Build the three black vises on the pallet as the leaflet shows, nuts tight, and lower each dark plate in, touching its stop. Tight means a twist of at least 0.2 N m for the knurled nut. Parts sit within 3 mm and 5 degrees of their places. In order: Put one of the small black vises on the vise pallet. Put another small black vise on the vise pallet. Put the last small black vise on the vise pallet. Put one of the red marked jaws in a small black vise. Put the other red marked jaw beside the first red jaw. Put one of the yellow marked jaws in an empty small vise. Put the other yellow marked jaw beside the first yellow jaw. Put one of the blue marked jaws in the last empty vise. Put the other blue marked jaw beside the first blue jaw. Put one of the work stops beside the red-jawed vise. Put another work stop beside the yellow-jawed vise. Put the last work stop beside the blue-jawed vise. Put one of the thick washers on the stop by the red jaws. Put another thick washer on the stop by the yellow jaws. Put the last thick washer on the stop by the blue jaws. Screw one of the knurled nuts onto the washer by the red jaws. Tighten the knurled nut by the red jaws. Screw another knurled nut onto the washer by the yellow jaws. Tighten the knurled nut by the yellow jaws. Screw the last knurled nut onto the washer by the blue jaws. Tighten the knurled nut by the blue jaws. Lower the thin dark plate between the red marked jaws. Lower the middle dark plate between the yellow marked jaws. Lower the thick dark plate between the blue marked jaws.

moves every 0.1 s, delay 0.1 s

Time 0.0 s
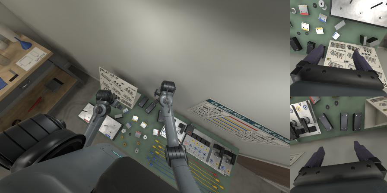C572 R533683304500600500415500553094e538643215 L444687292500600500415500553094e412643209 E531572

hold
R502500496 L498497506502500500500
R506500490 L496493516504499500500
R512500481 L492487531510497500500
R518500473 L488482548517496499500
R521500467 L485482557521496499500
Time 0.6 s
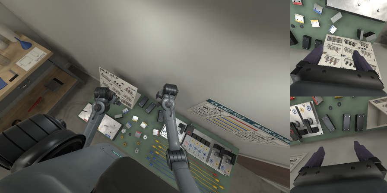C572 R538683295500600500415500553094e541646207 L440681306501599515413493549094e414645213 E531572

R521500467 L484486560522495499500
R517501472 L486490551519496499500
R513500480 L490495536512497499500
R507500488 L494499520506498500500
R502500496 L498500508
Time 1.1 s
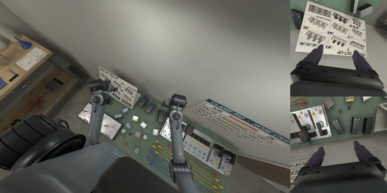C572 R546683282500600500415500553094e544650195 L434677329501591541410483540094e427649220 E531572

hold
hold
hold
R502501499
R507505497500497498500
